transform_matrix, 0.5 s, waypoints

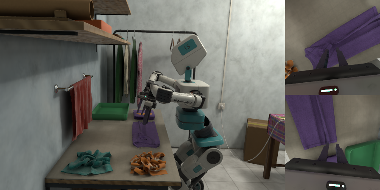R 428 -141 819, 31 0 -95, 92 -26 30, 28. L 384 133 826, 21 0 -98, -33 -94 -7, 32. Base. Camera 407 1674 1349, 0 -98 -20, -100 -1 3
right matrix: 0.243 0.920 0.307 0.428 0.967 -0.255 0.001 -0.141 0.079 0.296 -0.952 0.819; gripper: 0.028
left matrix: 0.920 -0.329 0.211 0.384 -0.338 -0.941 0.002 0.133 0.198 -0.073 -0.977 0.826; gripper: 0.032
base: 0.000 0.000 0.000

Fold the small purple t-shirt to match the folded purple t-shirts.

right matrix: 0.663 0.701 0.264 0.354 0.730 -0.683 -0.022 -0.144 0.164 0.207 -0.964 0.812
left matrix: 0.973 -0.199 0.117 0.434 -0.202 -0.979 0.016 0.086 0.112 -0.040 -0.993 0.824
